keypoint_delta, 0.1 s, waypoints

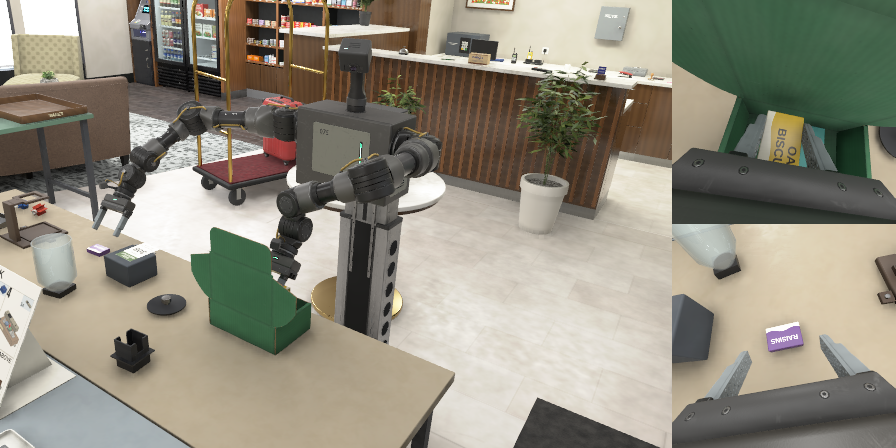R -761 833 1756, -32 75 -57, -87 0 49, 95. L -154 778 1269, -36 75 -55, -84 0 55, 49. Base. Camera 904, 2 40 92, 100 -5 0

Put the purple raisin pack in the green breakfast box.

R485536472500501500500501500 L493573491510502493493500505 B500500500
